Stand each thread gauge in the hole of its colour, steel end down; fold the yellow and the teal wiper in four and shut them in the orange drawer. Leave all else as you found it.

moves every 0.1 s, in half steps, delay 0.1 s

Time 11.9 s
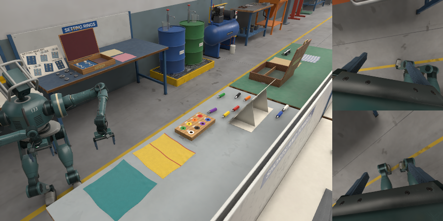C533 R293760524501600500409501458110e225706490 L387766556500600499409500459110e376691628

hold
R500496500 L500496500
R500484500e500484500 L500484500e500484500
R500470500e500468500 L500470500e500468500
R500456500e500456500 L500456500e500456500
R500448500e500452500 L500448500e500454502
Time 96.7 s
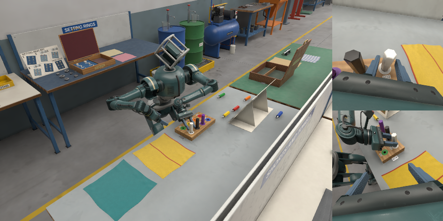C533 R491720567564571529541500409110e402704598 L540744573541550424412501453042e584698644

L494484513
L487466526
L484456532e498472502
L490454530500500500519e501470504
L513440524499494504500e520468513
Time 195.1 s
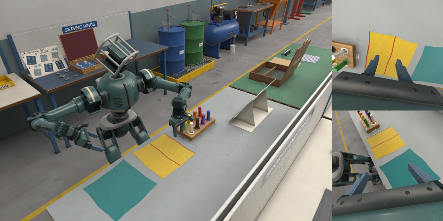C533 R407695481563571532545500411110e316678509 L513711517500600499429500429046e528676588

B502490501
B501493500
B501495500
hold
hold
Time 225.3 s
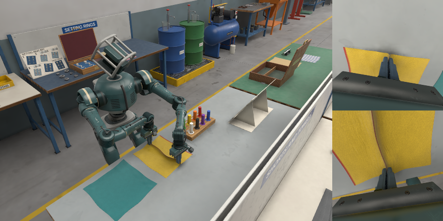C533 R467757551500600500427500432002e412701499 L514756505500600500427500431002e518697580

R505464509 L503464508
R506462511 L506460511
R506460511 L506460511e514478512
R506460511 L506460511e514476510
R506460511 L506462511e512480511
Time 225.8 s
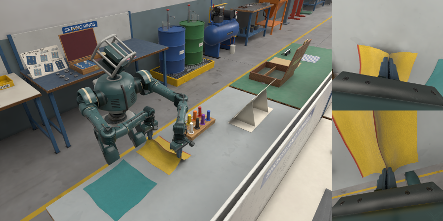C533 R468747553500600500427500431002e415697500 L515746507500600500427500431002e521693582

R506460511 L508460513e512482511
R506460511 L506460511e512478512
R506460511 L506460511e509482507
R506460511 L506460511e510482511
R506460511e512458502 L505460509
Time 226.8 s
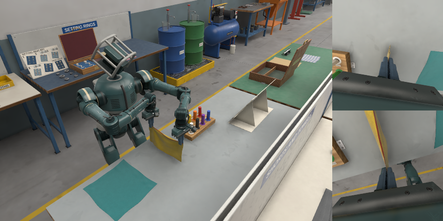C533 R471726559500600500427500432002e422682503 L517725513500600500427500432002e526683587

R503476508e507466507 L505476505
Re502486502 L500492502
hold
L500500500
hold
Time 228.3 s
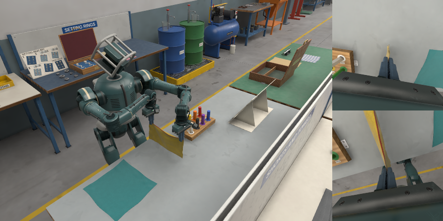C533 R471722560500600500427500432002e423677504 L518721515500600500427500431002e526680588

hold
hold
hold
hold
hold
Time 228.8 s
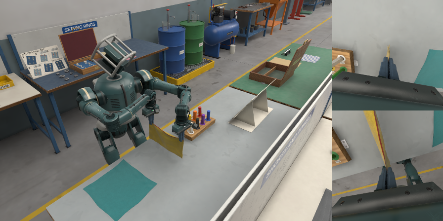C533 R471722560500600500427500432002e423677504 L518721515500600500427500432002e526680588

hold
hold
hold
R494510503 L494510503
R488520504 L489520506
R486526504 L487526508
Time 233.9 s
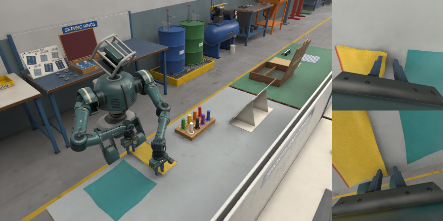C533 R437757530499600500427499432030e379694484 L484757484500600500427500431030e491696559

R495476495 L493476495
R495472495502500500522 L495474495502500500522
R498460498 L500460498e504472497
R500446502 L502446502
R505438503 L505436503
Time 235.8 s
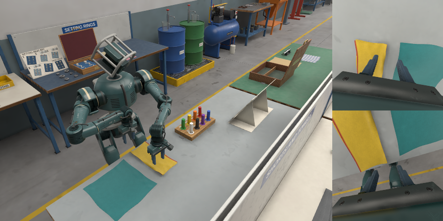C533 R437732530500600500427500432052e379679482 L484732484500600500427500432052e494682558

B500499500
B500497500
B501492500
B502488500
B503483500
B503480500
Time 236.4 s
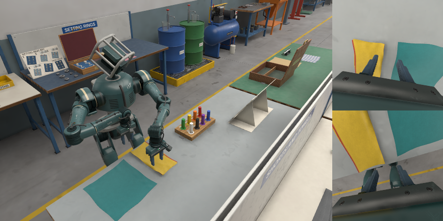C533 R435732527500600500427500432052e377679480 L482732482500600500427500432052e492682556

B503476500
B504473500
B504469500
B505467500
B505465500
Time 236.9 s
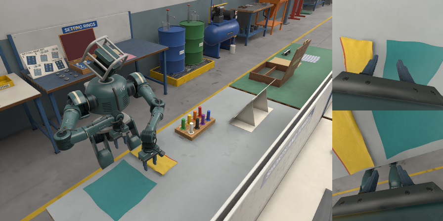C533 R425732518499600500427500432052e368679471 L472732472500600500427500432052e483682547

B505463499
B505461499
B506460500
B506460500
L500500500 B506461500
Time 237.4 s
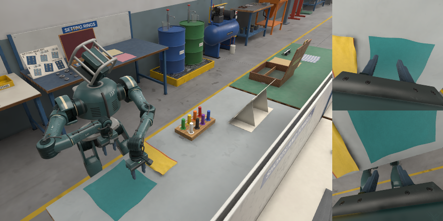C533 R410732503500600500427500432052e354679457 L457732458500600500427500432052e469682533

B505461500
B505461500
B505463500
B505465500
B505467500
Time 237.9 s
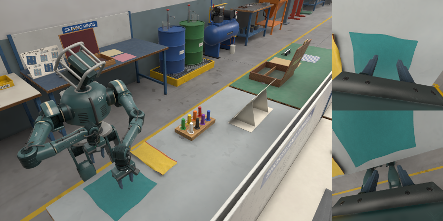C533 R396732489500600500427500432052e340679443 L443732443500600500427500432052e454682519

B505470499
B504473499
B503476500
B503479500
B503483500
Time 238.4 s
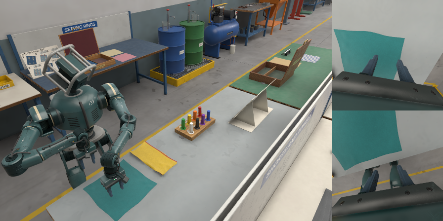C533 R386732479500600500427500432052e329679432 L432732433500600500427500432052e443682508

B502487500
B501492500
hold
hold
hold
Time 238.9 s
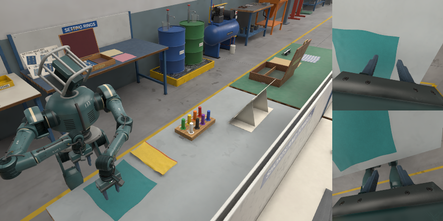C533 R382732475500600500427500432052e324679427 L429732429500600500427500432052e439682503

hold
hold
R524522511500498500500 L524522513500498500500
R547546522500496500500 L550546525500496500500
R561558530500496500500 L565560531500496500500
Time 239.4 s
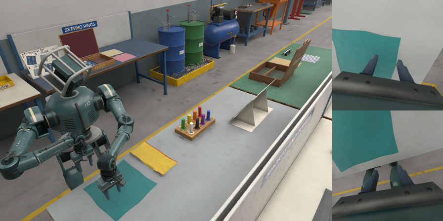C533 R385735477500600501427500431052e326680428 L432735431500600500427500431052e441683504

R560556528500496498500 L563556530500496500500
R558556528500494498500 L559554530500496500500
R558556526 L561554530500496500500
R558556528500496498500 L563556532500496500500
R554552525500496498500 L556554529500496500500
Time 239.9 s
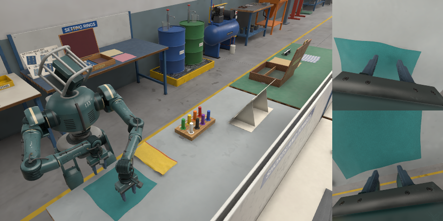C533 R401750484499600501430500429052e343689434 L448750439500600500430500429052e452692513

R534544515 L535544519
R513534506 L513532506
R500528500e500508502 L500528500e496506499
R498526500 L498526498
R502518500 L500518500
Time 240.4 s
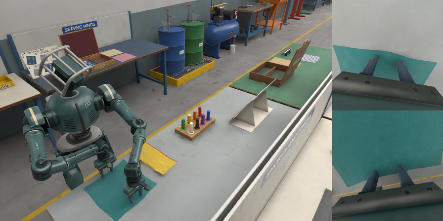C533 R407760487500600501431501427052e350695438 L454760442500600500431500428052e455697517

R500512500 L500512500
R500508498 L500510500
R500508500 L500508500
hold
hold
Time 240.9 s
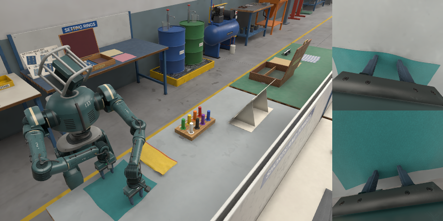C533 R407762488501600501431501427052e350696438 L455762442500600500431500428052e455698517

R498506498500500500494 L500506500500500500494
hold
R498506498498500502500
hold
R498506498498500502493 L500506502502498500493
hold
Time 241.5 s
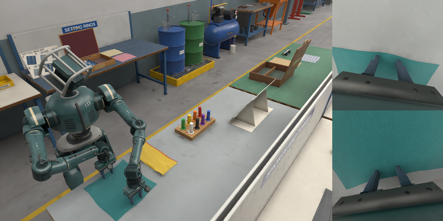C533 R407762488501600501431501427046e350696438 L454762442500600499431500428047e455698517

L500506500500500500500
hold
R498506498500500502493 L500506502502500500493
L500506502502500500500
hold
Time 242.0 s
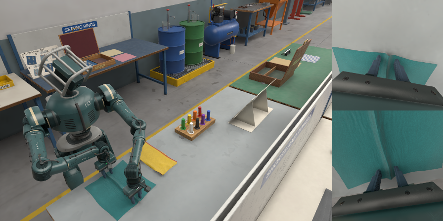C533 R407762488501600501431502427033e350697438 L454762442500600500431500427033e455698517

hold
R497506496498500502494 L500506500500500500494
hold
L500506502502500500497
hold
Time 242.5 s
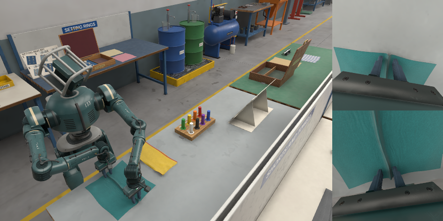C533 R407762488501600501431501427028e350697438 L454762442500600499431500427025e455698517

R498506498498500500497
R498506498498500500509
R498506498498500502495 L500506502500500502495
hold
hold
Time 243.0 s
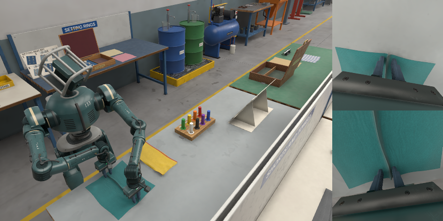C533 R407762488501600501432501427025e350696438 L454762442500600499431499427020e455698517

hold
hold
hold
R495506497500500502493 L500504502502500500494
hold
hold
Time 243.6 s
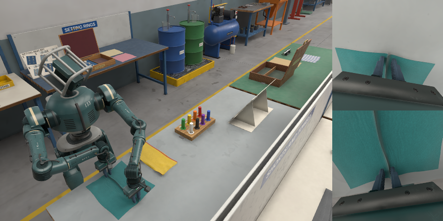C533 R407762488501600501432501427015e350696438 L454762442500600499431499427019e455698517

R498506498 L500504500
R498506498498500500493 L500504500500500500492
R498506498498500500493 L500504500500500500492
hold
L502504500502500500495
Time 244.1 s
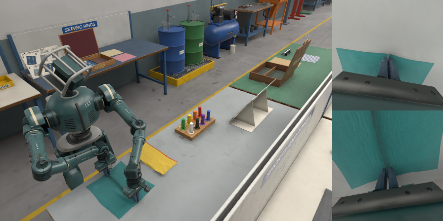C533 R407762487501600500432501427007e350696438 L454762442500600500431500427005e455698517

hold
hold
hold
L500504500
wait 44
R498504500
R498504500500502502500 L500502500
R498502500
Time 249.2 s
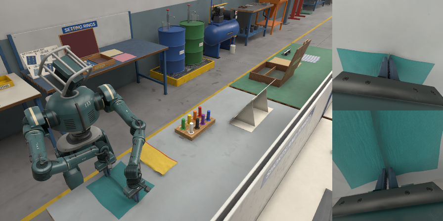C533 R407762487501600500432501427007e350696438 L454762442500600500431500427002e455698516

R498500500500500502500 L500500500
R498500500500500502500 L500498500
R500496500500500502495 L500496500498498500500
R500486500 L500486500
R500476500 L500474500
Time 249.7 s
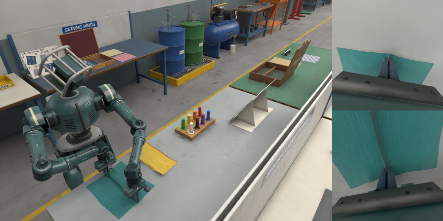C533 R407762487499600501431500428002e351696438 L454761442500600500432500427002e455698517

R500470500 L500468500
R500468502 L500468502
R505466509 L505466509
R508462517 L510462517
R511460523 L511462523
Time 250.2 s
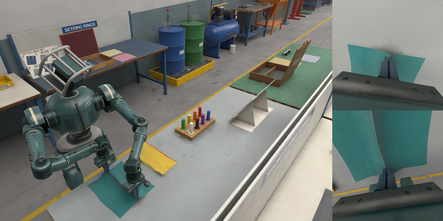C533 R407754488499600500431500428002e351693438 L455753443500600499432500427002e458695518

R511462525 L511462523
R511462525 L511460523
R511460523e524474511 L511460523e523480519
R511460523 L511462525e523478519
R511460525 L511462523e521478519
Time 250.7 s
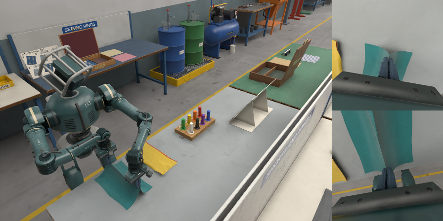C533 R410743495499600500431500427002e357688441 L458743450500600499432500427002e464691524

R511462523 L511462523
R511462523 L511460523
R511462523 L511460523
R511462525 L511462523
R511460523 L511460523
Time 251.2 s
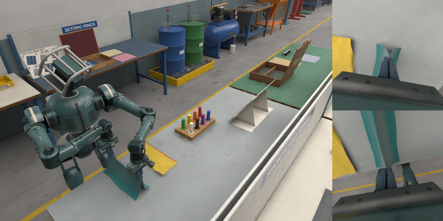C533 R413733501499600501431500427002e363683444 L460732456500600499432500427002e469686530

R511460523 L511460525
R511462523 L509460523
R511464523 L509464521
R506478513 L506478513
L503492506
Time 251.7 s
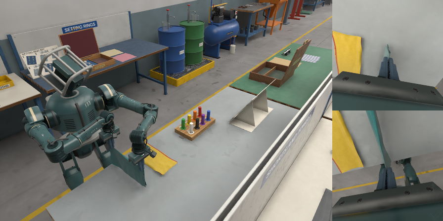C533 R415723507499600501431500427002e368677448 L463722462500600499432500427002e473682535

R500500500
hold
hold
hold
hold
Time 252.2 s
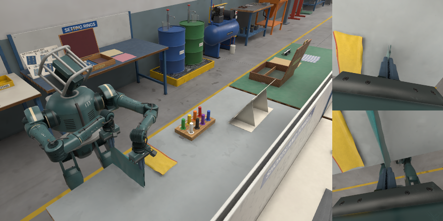C533 R415723507499600501431500427002e368677449 L463722462500600499432500427002e473682535

hold
hold
hold
hold
hold
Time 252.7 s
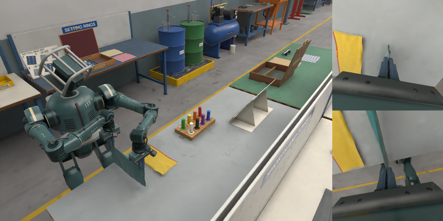C533 R415723507499600501431500427002e369677449 L463722462500600499432500427002e473682535

hold
hold
hold
hold
hold
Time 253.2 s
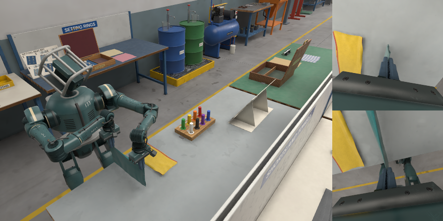C533 R415723507499600501431500427002e369677449 L463722462500600499432500427002e473682535

hold
hold
hold
hold
hold
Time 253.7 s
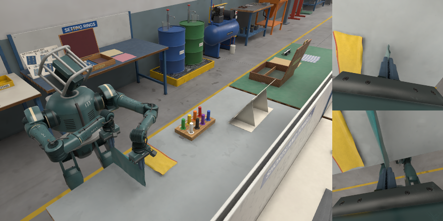C533 R415723507499600501431500427002e368677449 L463722462500600499432500427002e473682535

hold
hold
R496508501498500498500 L498508500
R492518501 L494518501502502502500
R490522501 L490524501
R490522499 L488522500
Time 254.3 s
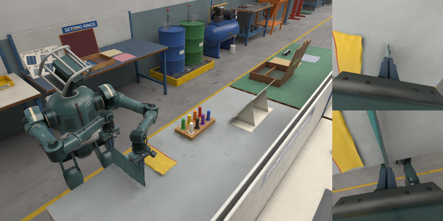C533 R415724507500600500431500427002e368677449 L463724462500600500431500427002e473683535

R487522492 L485520492
R482522484 L482520486
R479520481 L481522480
R479520479 L481522480
R479520481 L479520481
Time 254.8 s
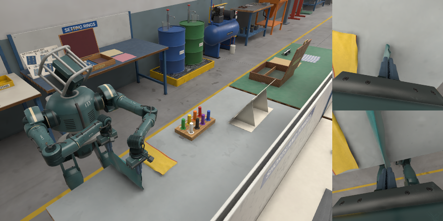C533 R411730504500600500431500427002e365681445 L459729459499600501431500427002e471686532

R479522481 L479520481
R479522481 L479522481
R479524479 L479526481e485506480
R479526481 L479526479e486504484
R479526481 L479526479
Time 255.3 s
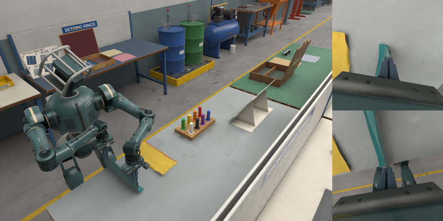C533 R406736499500600500431500427002e358684441 L453735454499600501431500427002e467688527

R479526481 L481526480
R479526479 L479526481
R481526480 L479524481
R479526481 L479526479
R479526481e472504486 L481528480
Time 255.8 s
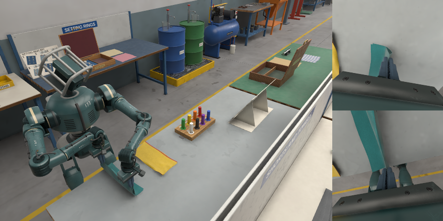C533 R401743494500600500431500427002e351688437 L448742449499600501431500427002e463690522

R479526479 L479526481
R479524481 L479524481
R479524481 L481524480
R481522482 L481524482
R481522482 L481522480
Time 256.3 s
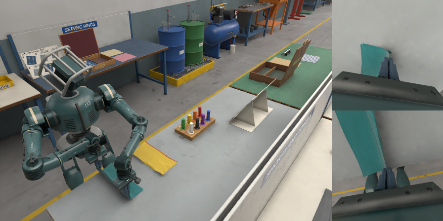C533 R395749489500600499431500427002e344690434 L443749444499600501431500427002e457693517

R481522482 L481522480
R479522481 L479522481
R479522481 L479522483
R481522482 L481522482
R481520482 L483518482
